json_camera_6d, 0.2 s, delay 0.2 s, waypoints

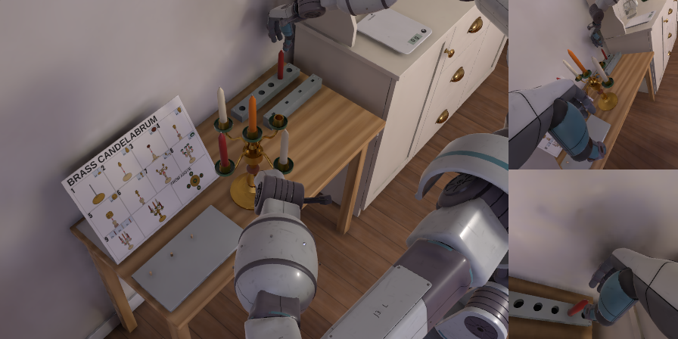R 88 -426 1966, 0 62 79, -54 -66 52, 36, tips 21 29 153, 30 86 154, 6 86 154. L 44 98 1392, 1 61 79, 23 77 -59, 65, tips 22 -15 153, 30 -100 155, 5 -100 155. Base. Camera 1485, -1 -61 -79
{"right": {"position": [0.088, -0.426, 1.966], "rotation": [-0.840, 0.429, -0.333, -0.543, -0.658, 0.521], "gripper": 0.036, "thumb": [0.021, 0.029, 0.153], "index": [0.030, 0.086, 0.154], "middle": [0.006, 0.086, 0.154]}, "left": {"position": [0.044, 0.098, 1.392], "rotation": [0.973, -0.188, 0.134, 0.231, 0.772, -0.593], "gripper": 0.065, "thumb": [0.022, -0.015, 0.153], "index": [0.030, -0.100, 0.155], "middle": [0.005, -0.100, 0.155]}, "base": [0.000, 0.000, 0.000]}

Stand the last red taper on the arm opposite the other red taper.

{"right": {"position": [0.089, -0.411, 1.986], "rotation": [-0.840, 0.430, -0.332, -0.543, -0.658, 0.522], "gripper": 0.035, "thumb": [0.021, 0.029, 0.153], "index": [0.030, 0.086, 0.154], "middle": [0.006, 0.086, 0.154]}, "left": {"position": [0.044, 0.098, 1.392], "rotation": [0.972, -0.193, 0.137, 0.236, 0.774, -0.587], "gripper": 0.065, "thumb": [0.021, -0.015, 0.153], "index": [0.030, -0.100, 0.155], "middle": [0.005, -0.100, 0.155]}, "base": [0.000, 0.000, 0.000]}
